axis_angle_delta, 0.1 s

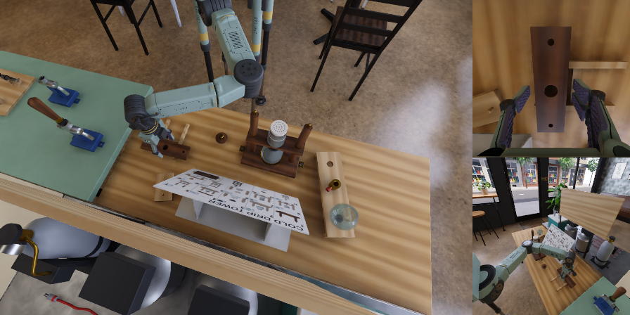R 738 -62 39, 0 0 -100, -100 -3 0, 75. Base. Camera 1013 364 843, -36 -15 -92, -31 95 -3

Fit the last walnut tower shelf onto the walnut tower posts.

position: 0.0 0.1 -1.0; rotation: 0.02 -0.60 0.80 0.1
base: 0.0 0.0 0.0
